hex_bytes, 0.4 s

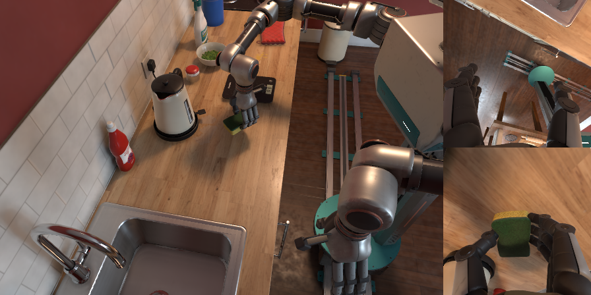R 38 907 872, -4 100 -3, 56 -1 -83, 48, tips 0 -38 145, 23 26 147, 0 27 147, -23 26 147. L 196 670 246, 0 100 0, -14 0 99, 126, tips 0 76 145, 23 -74 147, 0 -74 147, -23 -74 147. Base. Camera 977, -4 78 63, 100 5 0

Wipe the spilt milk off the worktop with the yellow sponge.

739BFE88079D771257BF680080C800800800800800800800800800800800800800800800800000800800800800800800800800800800800800800800800
